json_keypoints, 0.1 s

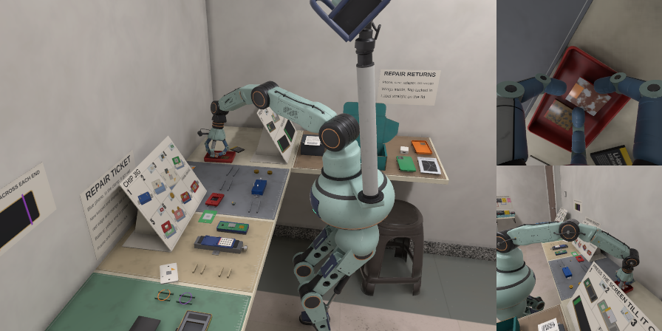R 493 -463 19, 17 14 -97, -19 -97 -18, 40, tips 0 -26 133, 26 14 133, -25 13 133. Base. Camera 349 1400 897, -1 -89 -45, -100 3 -3
{"arm": {"points": [472.0, -480.3, 136.2, 498.8, -434.0, 24.7, 487.1, -492.1, 14.0], "thumb": [0.0, -26.2, 133.1], "index": [26.0, 13.8, 133.3], "middle": [-25.5, 13.3, 133.3]}, "base": [0.0, 0.0, 0.000]}

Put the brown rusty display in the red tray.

{"arm": {"points": [472.0, -480.3, 137.7, 500.2, -426.6, 27.5, 485.6, -499.5, 14.1], "thumb": [0.0, -35.8, 137.3], "index": [31.6, 18.3, 137.4], "middle": [-31.6, 18.4, 137.4]}}
